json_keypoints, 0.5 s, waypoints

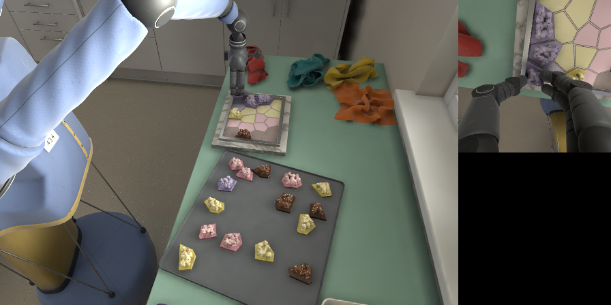R 734 289 80, 0 0 -100, -17 -99 0, 25, tips 0 -25 176, 15 19 178, -15 25 178. Base. Camera 634 -766 835, 3 69 -73, 100 -8 -3
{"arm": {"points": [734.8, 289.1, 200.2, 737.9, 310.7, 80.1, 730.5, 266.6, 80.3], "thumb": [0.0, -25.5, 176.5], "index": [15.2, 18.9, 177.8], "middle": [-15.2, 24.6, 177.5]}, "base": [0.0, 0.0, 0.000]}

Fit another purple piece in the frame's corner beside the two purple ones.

{"arm": {"points": [734.3, 288.7, 196.2, 736.7, 303.6, 76.2, 731.6, 273.8, 76.2], "thumb": [0.0, -18.0, 173.9], "index": [15.2, 13.5, 176.1], "middle": [-15.2, 18.8, 175.7]}}
